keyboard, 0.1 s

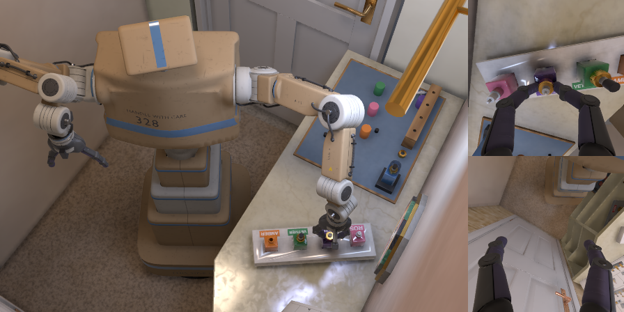R -457 1361 713, 0 100 0, 100 0 -2, 126, tips 0 -74 146, 0 74 147. L 259 1638 600, 0 100 0, -100 0 7, 20, tips 0 18 145, 0 -18 146. Base. Camera 2571, -2 88 47, 100 2 0

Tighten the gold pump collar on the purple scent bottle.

L> e4 x15
